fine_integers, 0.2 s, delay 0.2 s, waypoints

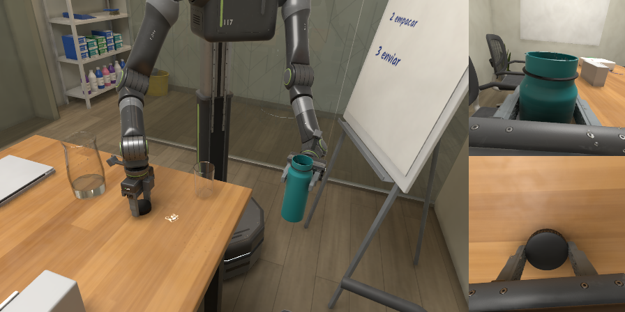R 391 -459 15, 0 0 -100, -75 67 0, 61. L 648 -75 179, 62 -78 0, -78 -62 0, 67. Camera 1181 -563 665, -76 41 -51, 44 90 6
39077,-45860,1502,-12825,28664,44,6077,64812,-7461,17913,16894,-8166,16850,6671

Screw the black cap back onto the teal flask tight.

40807,-44101,5328,-15343,27469,10,5094,64752,-7465,18000,16886,-8195,16843,5671
